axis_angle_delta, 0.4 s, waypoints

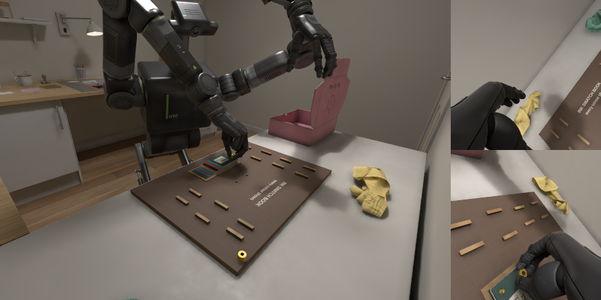R 449 58 807, -1 -1 -100, 68 74 -1, 6, tips 16 37 125, 24 57 126, 6 58 125, -10 43 56, -22 42 51. L 542 209 1067, 0 0 -100, -100 0 0, 96, tips 15 12 123, 21 -106 124, 4 -106 125, -13 -107 122, -28 -104 102. Camera 1016 -289 1121, -79 44 -42, 47 88 4

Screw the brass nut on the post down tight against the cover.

right position: 0.1 0.1 0.0; rotation: 0.01 -0.01 -1.00 28.8; gripper: 0.0; thumb: 0.4 1.6 -0.6; index: -0.3 -1.0 -0.4; middle: 0.0 -0.7 -0.3; ring: 0.0 0.0 0.0; little: 0.0 0.0 0.0
left position: 0.0 0.0 0.0; rotation: 0.32 -0.95 0.08 0.1
